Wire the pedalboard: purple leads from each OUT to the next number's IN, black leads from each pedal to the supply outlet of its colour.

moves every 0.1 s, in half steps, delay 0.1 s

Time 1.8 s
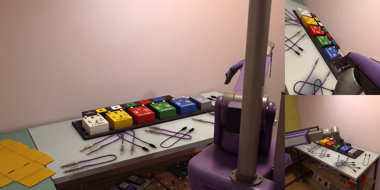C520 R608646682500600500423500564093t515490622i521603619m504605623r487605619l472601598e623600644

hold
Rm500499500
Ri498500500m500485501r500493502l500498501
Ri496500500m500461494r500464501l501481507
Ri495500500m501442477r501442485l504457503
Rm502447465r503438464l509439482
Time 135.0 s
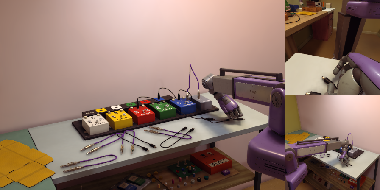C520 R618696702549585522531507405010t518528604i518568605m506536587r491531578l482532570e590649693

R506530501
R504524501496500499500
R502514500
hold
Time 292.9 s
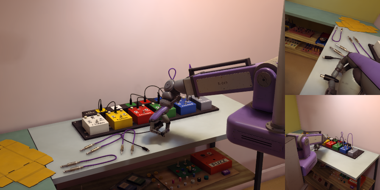C520 R519692647520593468405511472000t517536605i520556603m507533570r492528564l483531557e553635658

R519474584530512499500t503518487i503486489
R504468581533512500500
R486462570533510502500t503519487
R469460556533506502500i503486490
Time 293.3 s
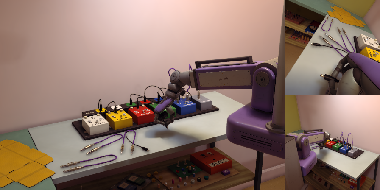C520 R522687663518597486403516483000t518536605i519555602m507533570r492528564l483531557e555627661

R457460542533504504500
R451460531533504504500
R449462523534504506500
R449464521534504506500
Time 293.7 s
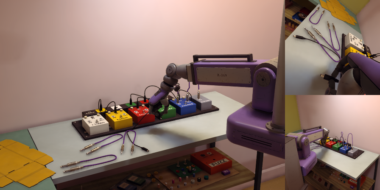C520 R514680672516599505402517489000t518536605i520555602m507533570r492528564l483531557e551621659

R449468523534502506500
R448472528534502506500
R447476536534504508500
R443480545534506508500
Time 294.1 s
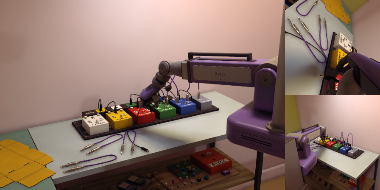C520 R502673678513595530401514496000t518536605i520555602m507533570r492528564l483531557e542617652

R436484554532504507500
R434490563530504507500
R433496567530504507500
R435500570530504507500
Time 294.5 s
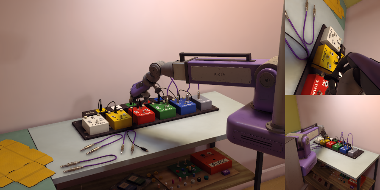C520 R489670690510587549401510502000t518536605i520555602m507533570r492528564l483531557e530619655

R437504570530502507500
R437508570530502507500
R437512570530502507500
R437516570527502505500
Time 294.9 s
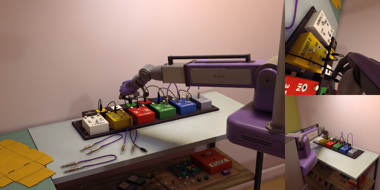C520 R475670705507576565400505505000t518536605i520555602m507533570r492528564l483531557e519625661

R439522570527500505500
R444524563525500506500
R456524552521500504500
R472518535513500502500
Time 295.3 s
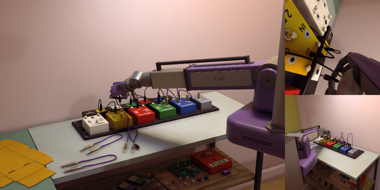C520 R463674718505564577400501506000t518536605i520555602m507533570r492528564l483531557e508635667

hold
R501500504502500502500t502515490i502488493l501500500
Rt501510493i501493496
Rt501510494
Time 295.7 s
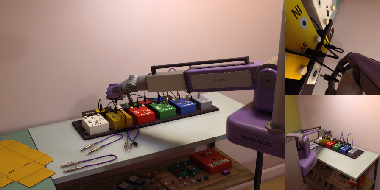C520 R460676721505561579400500506000t518536605i520555602m507533570r492528564l483531557e506637668

R502500502
R503504504501504504500
R503508506499506508500
R503512506500506510500
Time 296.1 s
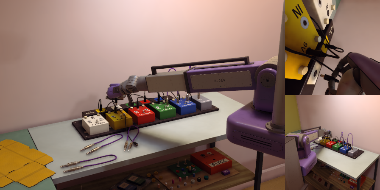C520 R460676722505560580400499507000t517536605i519556603m507533570r492528564l483531556e506638668

R503512506499506508500
R502510502
R502510500500502502500
R502508498
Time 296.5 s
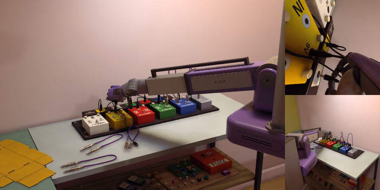C520 R460679722505561579401494511000t517536605i519556603m507533570r492528564l483531556e506641668

R501508496
R503504493
R503504491
Rt502512493i502491495
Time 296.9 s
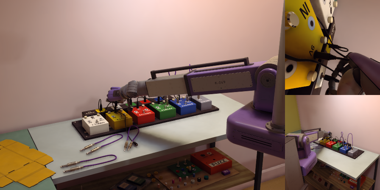C520 R460681722505561579401493511000t517536605i519556603m507533570r492528564l483531556e506642668

Rt502514491i502489493
R502500500t503515490i503488492
Rt503517488i503486491
Rt503518487i503485490
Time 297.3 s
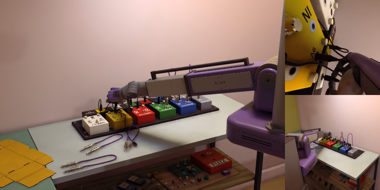C520 R460681721505561579401493511000t517536605i520556603m507533570r492528564l483531556e506643667

Rt504521485i504484488
R502504502t504523483i504482486
R502508502t504523482
R500514502i504481485
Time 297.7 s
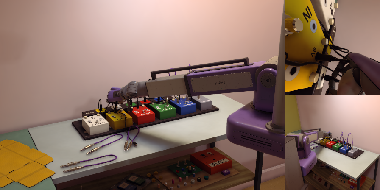C520 R460681721505561579401493511000t516537605i519556603m507533570r492528564l483531556e506643667

R501516504
R503520506
R503520508
R503518506
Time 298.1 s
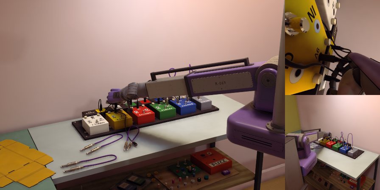C520 R460683721505561579401493511000t515537605i520556602m507533570r492528564l483531556e506644667

hold
hold
R503506506t506521485i504483487m500500501r500501500l500500501
R503498506t505512491i502491494m500500505r500500503l500500505
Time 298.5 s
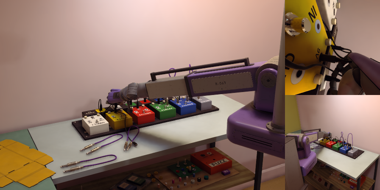C520 R460683721505561579401493511000t514537605i520556602m507533570r492528564l483531556e506645668

R505496505t503499498i499505501m500500509r500502510l500501512
Rt502492498i498512503m500503514r500501508l500501509
R503498506t501491499i498513504r500501505
Rt500490501i498512504r499501503l500501502
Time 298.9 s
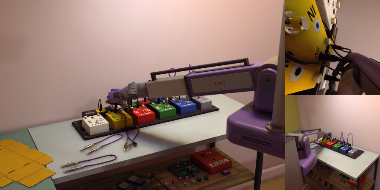C520 R460683721505561579401493511000t517533603i518562603m507534581r492530573l482531565e506644667

R502496502t501496501i499508502m499501503r499501503l500501502
R502494500m499502504l500501502
R500480490m499502504r500501503l500501502
R500462478i500501500m500502504l500501502
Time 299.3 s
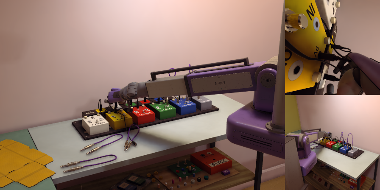C520 R460681721505561579401493511012t518527604i517572606m506536586r491531577l482532568e506643667

R500450467498500500500t500501500i500499500m500501502
R505450460496500499500i500497500m501500500l500500503
R514452443487496496500i500496499m500500499
R525458422478494492500l500500501
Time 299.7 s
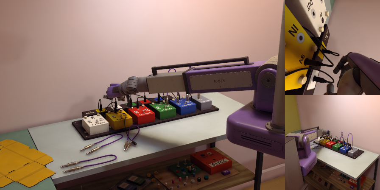C520 R461672713505564577401495511011t518528604i517570606m506537587r491531578l482533570e508633661

R533468409470490491500i500498499
R536478404466488490500
R536486406463486488500
R535494411463484488500
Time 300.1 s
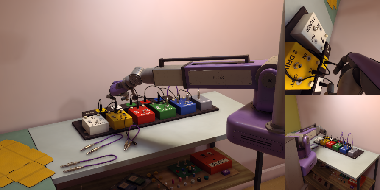C520 R467668696505576564400502505010t518528604i517569605m506537587r491532578l482533570e513624654

R534504415463484488500
R532512417463484488500
R531520421463484488500
R529526426464482490500
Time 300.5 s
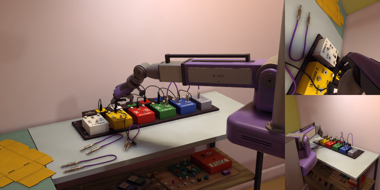C520 R474670676506590543401511490010t518528604i517568605m506537587r491532578l482533570e520618649

R528532430464482490500
R529536432464482490500
R527540436464482492500
R526544439464480492500
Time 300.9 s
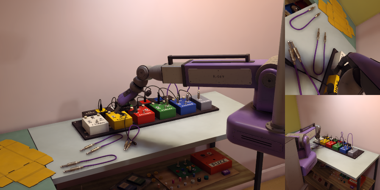C520 R479677661507597521404513475010t518528604i517568605m506537587r491532578l482533570e522621649

R524548441462480494500
R524546443462482494500
R525546445465482496500
R523544447467482496500
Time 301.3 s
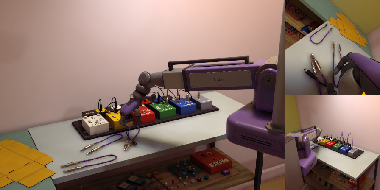C520 R483686650509600501408509461010t518528604i517568605m506537587r491532578l482533570e523627651

R519540456471486497500
R516532467475490498500
R511518482486494499500
hold
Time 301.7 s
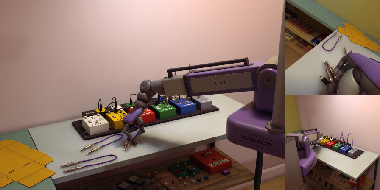C520 R486693641511598484412502452010t518528604i517568605m506537587r491532578l482533570e524636652

R502498500498498500500
hold
hold
hold
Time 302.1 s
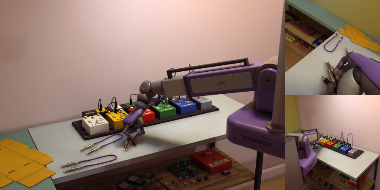C520 R486693641512598483413502451010t518528604i517568605m506537587r491532578l482533570e524638653

R503516495
R503534491500502500500
R503538491
R503532495
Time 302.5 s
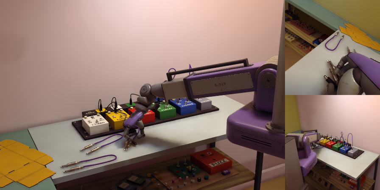C520 R486698639512598483413502451010t518528604i517568605m506537587r491532578l482533570e524640652

R504528499
R504524499
R502514500
hold
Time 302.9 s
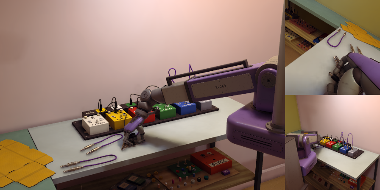C520 R487703639511598482412502452009t518528604i518568604m506537587r491532578l482533570e524646652

Rt500501499i500499500m500499499r500500499l501500500
Rt500504499i501497500m500498496r500499496l501499497
hold
Ri500497500m500498496r500499496l502499496
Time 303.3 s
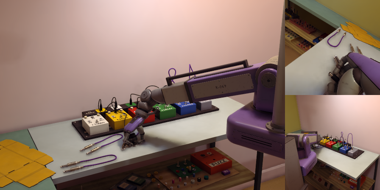C520 R487703639511598483413501452005t518530603i519565603m506535584r491531576l482532568e524646652

Rt500502500i500498500m500498496r500499496l502499496
Rt500502500i500498500m501498496r500499496
Rt500502500i500498500m501499496r500499496l501499496
Rt500503500i500498500m500499496r500499496l501500497
